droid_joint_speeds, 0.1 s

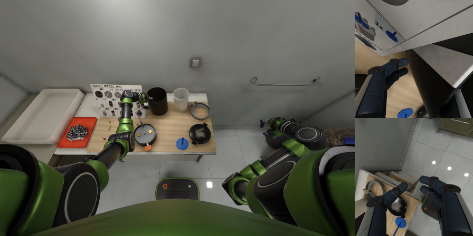R joints 56 3 130 50 -100 118, 403 -498 1156, 31 -15 -94, -87 -45 -22, 24, tips 0 -21 145, 12 20 146, -12 20 146. L joints 12 31 58 53 -66 106, 722 234 972, 18 -22 -96, 62 -73 28, 24, tips 0 21 145, 12 -19 146, -12 -19 146. Torso joints 771. Base. Head 0 58. Camera 103 -1 1762, 53 0 -85, 0 -100 0

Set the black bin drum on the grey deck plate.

[0.00, 0.00, 0.00, 0.00, 0.00, 0.00, 0.80, 0.000, 0.000, 0.000, 0.000, 0.000, 0.000, 0.000, 0.000, 0.000, 0.00, 0.00, 0.00, 0.00, 0.00, 0.00, 0.88, 0.000, -0.010, 0.000, 0.000, 0.012, 0.000, 0.000, 0.012, 0.000, 0.000, 0.000, 0.000, 0.00, 0.00, 0.00]
